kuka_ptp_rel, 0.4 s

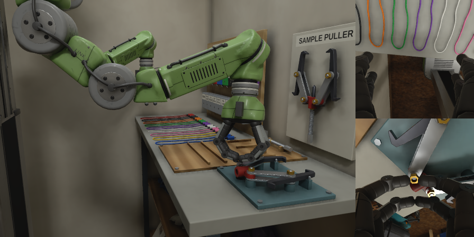R joints 11 -1 37 74 104 155 141, 467 -312 48, -12 -13 -98, 73 -68 0, 10, tips 19 -13 130, 18 13 130, -18 7 130, -18 -8 130. L joints 27 -32 79 69 65 -154 129, 394 355 119, 0 0 -100, 0 -100 0, 126, tips 18 74 147, 18 -74 147, -18 -74 147, -18 74 147. Torso joints 788. Base. Camera 153 -828 259, 30 94 -18, 95 -31 -1

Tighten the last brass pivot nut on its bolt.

R: PTP_REL {A1 0.09, A2 -4.43, A3 1.44, A4 4.05, A5 13.08, A6 -15.70, A7 -36.92}
R: GRIP(15.4)
R: SET_thumb({thumb_x 0.0, thumb_y -2.2, thumb_z 0.0})
R: SET_index({index_x 0.0, index_y 3.5, index_z -0.1})
R: SET_middle({middle_x 0.0, middle_y 8.5, middle_z 0.2})
R: SET_ring({ring_x 0.0, ring_y -6.3, ring_z 0.1})
